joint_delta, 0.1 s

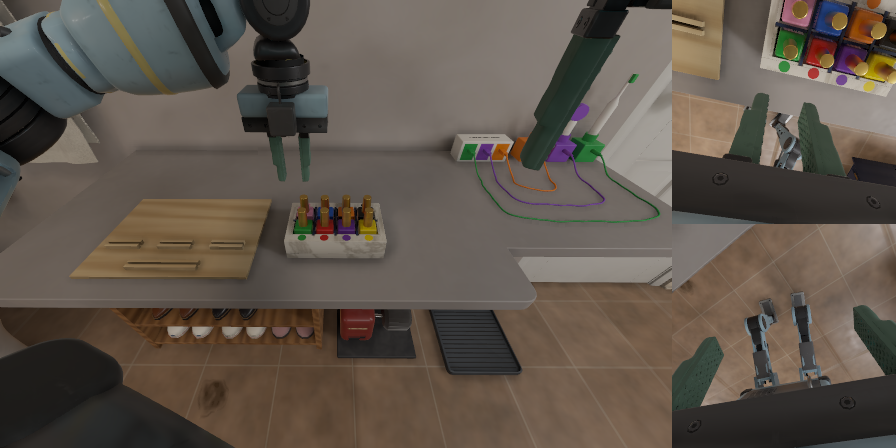R joints 161 26 -85 93 -53 108 -105, 422 -100 328, 0 0 -100, 0 -100 0, 110. L joints 144 41 -90 94 107 -103 76, 527 222 197, 0 1 -100, 36 -93 -1, 27. Torso joints 318. Base. Camera 220 30 405, 69 27 -67, 36 -93 0

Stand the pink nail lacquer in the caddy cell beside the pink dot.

done
